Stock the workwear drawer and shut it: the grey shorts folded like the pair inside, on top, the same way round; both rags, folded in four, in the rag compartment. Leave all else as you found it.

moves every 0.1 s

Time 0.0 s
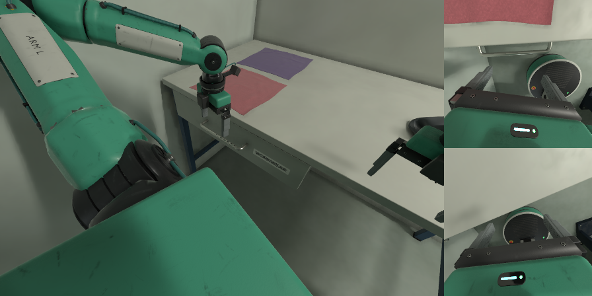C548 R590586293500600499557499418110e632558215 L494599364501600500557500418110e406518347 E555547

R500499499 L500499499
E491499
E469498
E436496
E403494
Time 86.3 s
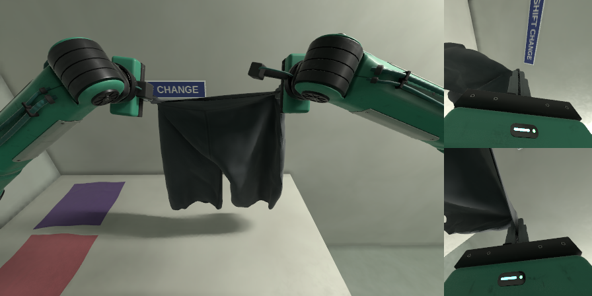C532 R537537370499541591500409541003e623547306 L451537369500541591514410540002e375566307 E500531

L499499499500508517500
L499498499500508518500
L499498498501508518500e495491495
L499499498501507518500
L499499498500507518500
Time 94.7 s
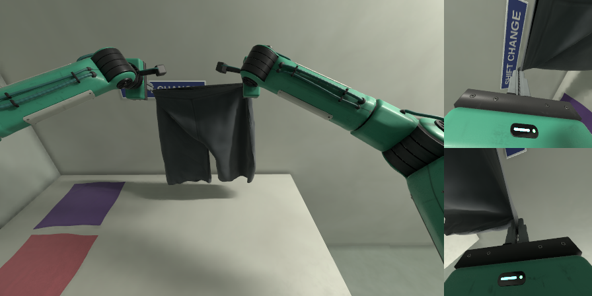C532 R521543418499541591500409541003e596550322 L435542418500541591500591459002e373545302 E500531

R490512535 L487511536e515505514
R490512535 L486512535e517507516
R491511532 L487512532e517507515
R495507520 L491508520
R500502506 L496501506
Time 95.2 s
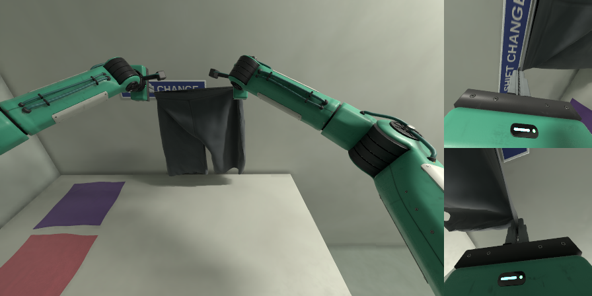C532 R515550435499541591500409541003e583552325 L429549435500541591500591459002e380547307 E500531

hold
L499497496500499501500
L499498498
hold
R502503497 L498504498
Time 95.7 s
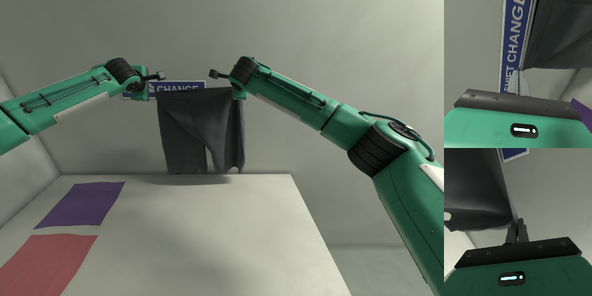C532 R515550435499541591500409541003e583552326 L429549435499541591500591459002e380547308 E500531

R503515489499501500500 L499516489499499501500
R504526482498501500500 L499528481497499501500
R504530479497500500500 L499532478497500500500
R503531478497500500500 L499532478497500500500
R503530477497501500500e513513497 L498533477497499501500
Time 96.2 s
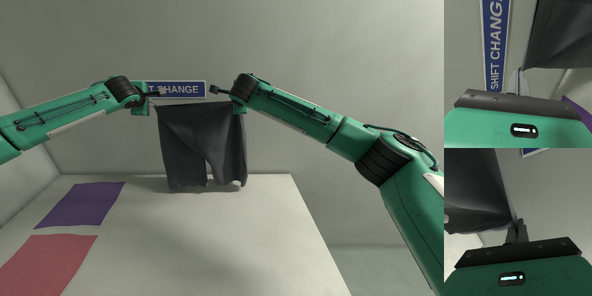C532 R515563427500544590500410544003e590559325 L429563427500544590500590456002e373553304 E500531

R503530475496500500500 L498532476496499501500e489510492
R503529474496500500500 L499530474496499500500e488507490
R503528472496500500500 L499528472496499500500
R503529471496501500500 L498530470496499501500
R503528470496501500500 L498529469496499501500
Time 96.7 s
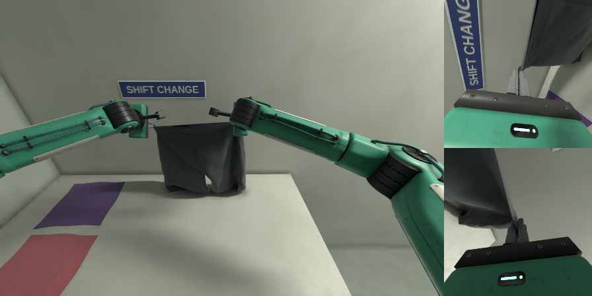C532 R515579414500550587500413550003e597566323 L429579413499550587500587450002e366558297 E500531

R502528468496500500500 L498528468496499500500
R502527467496500500500 L498527467496499500500
R503527466496500500500 L499527466496500501500
R503527466497500500500 L499527465496500501500
R503526465497501500500 L498526465496499500500
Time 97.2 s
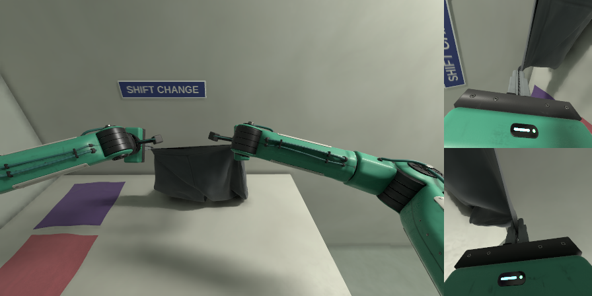C532 R515594396499555583500417555003e603574320 L429595396500556583499583444002e358564290 E500531

R502527464496501500500e509511495 L498526464496499500500e490506487
R502526464496500500500 L499526464496499501500e491505488
R502526464496500500500 L499526464496499501500e493507488
R502527464496500500500 L499527464496499501500e491507487
R502527465496501500500 L499527464496499500500
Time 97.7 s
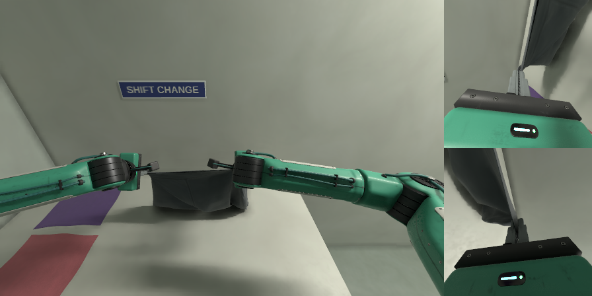C532 R515609378499561579500421561003e607580317 L429609378499561579500579439002e353567282 E500531

R502527465496501500500 L498526465496499500500
R502527466496500500500 L498526465496499501500
R502527467496500500500 L499526466496500501500
R502527467495500500500 L499527467496500501500
R502528467496500500500 L499528468496499501500
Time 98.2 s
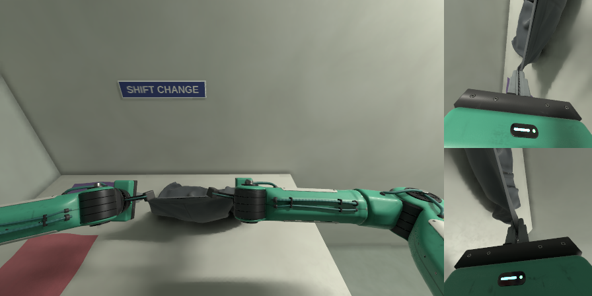C532 R515623361499566575500425566003e609589315 L429623360500567575500575433002e349572274 E500531

R502529467496500500500e501514495 L499528468496499500500
R502530468496501500500 L499528468496499500500
R502529468495501499500 L499529467496499501500
R501530467495500500500 L499530467496499501500
R502530468496500500500 L499529468496499500500e497506493
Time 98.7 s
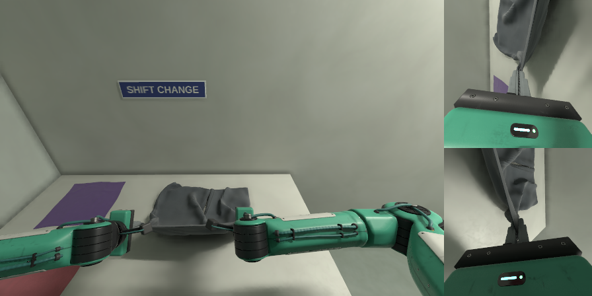C532 R516639344500572570500430572003e608599312 L429639343499571570500570429002e347577269 E500531

R502530468496500500500 L499529468495500500500
R502529469496500500500 L499528469495500501500
R502528470496500500500 L499528470496499501500
R501526471496500500500 L499526471496499501500
R501525472495500500500e498514493 L499525472496499501500
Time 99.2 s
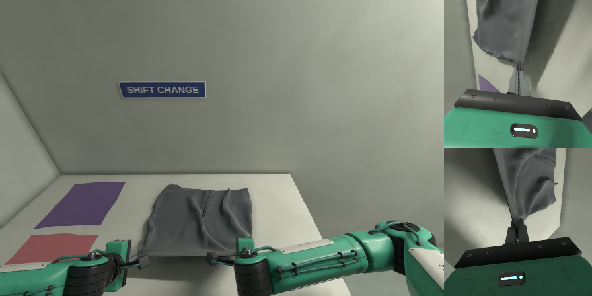C532 R516654328500576565500435576003e607609308 L429655328499577564500564423002e346582266 E500531

R502524474496500500500e498512494 L499524474496500501500
R502523476496500500500 L499522476496500500500
R501521476496500500500 L499520477496499500500
R501519477497500500500 L499519478497499501500
R502519478497500500500 L499519478497500501500
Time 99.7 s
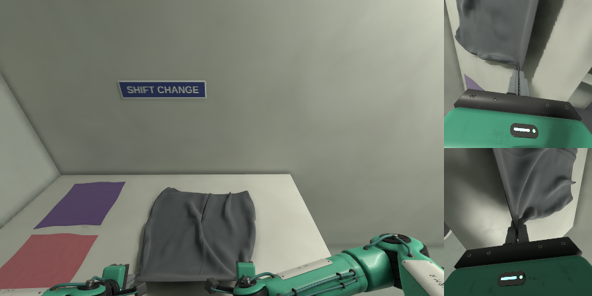C532 R516666316500580560500440580003e606617304 L429666316499580559500559420002e346586263 E500531

R502518480497500500500 L499518479497500501500
R501518480496500500500 L499517480497499501500
R501517481497500500500 L499516482496499501500
R502513484497500500500 L499514485e502504503
R502507490 L500508491
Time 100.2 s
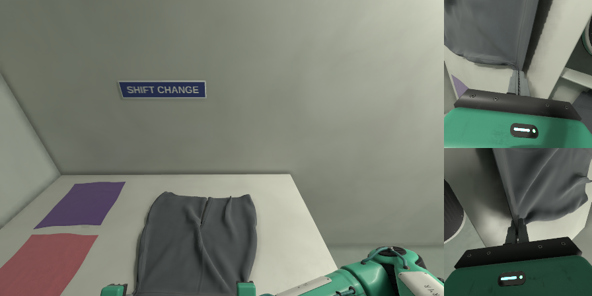C532 R516675307500583555500445583003e605623300 L429675307499583555500555417002e347590263 E500531

L500502496499500500500
hold
hold
hold
E502507
E507529
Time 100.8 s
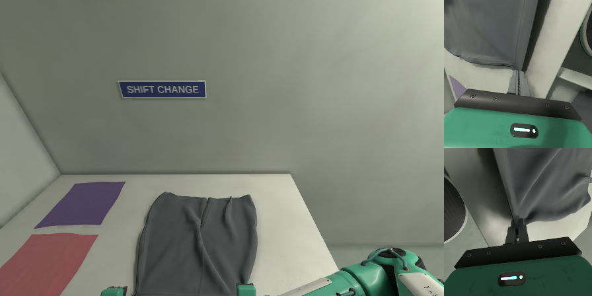C532 R516676306500584555500445584003e605623300 L429676306500584555500555416002e347590263 E500532

E514558
E520579
E520581
E515560
hold
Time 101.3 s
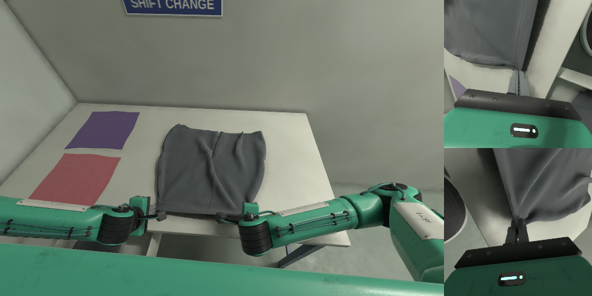C552 R523667308504584554507445583003e611615293 L436668314505584554493555416002e350581278 E505552

hold
hold
hold
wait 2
R501500499500500500524 L499500499500500501522
hold
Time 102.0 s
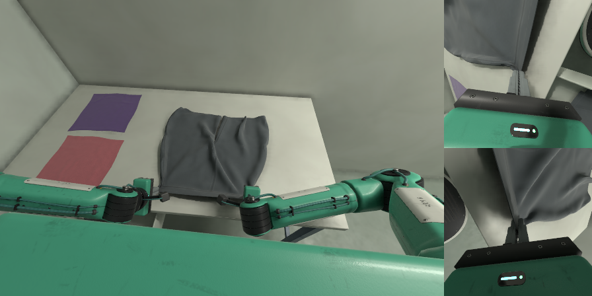C555 R524666308505584555508445583006e612614293 L437667316505584554492555417006e351580281 E506554

hold
hold
hold
R501499499
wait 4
L501499500
